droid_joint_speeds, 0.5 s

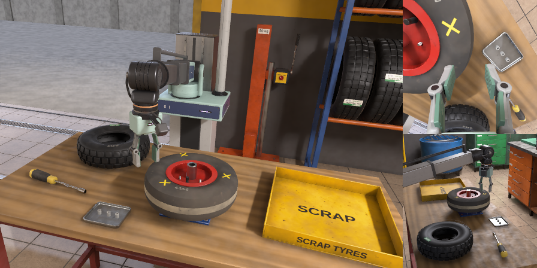R joints -9 100 209 209 0 -100 -40, 905 128 185, 0 0 -100, 76 -66 0, 44. Torso joints 566. Base. Camera 1614 427 586, -90 -19 -39, -23 97 5

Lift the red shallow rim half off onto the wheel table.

[-0.20, 0.01, -0.031, -0.031, 0.01, 0.00, 1.23, 0.54, 0.000, 0.000, 0.000, 0.000]
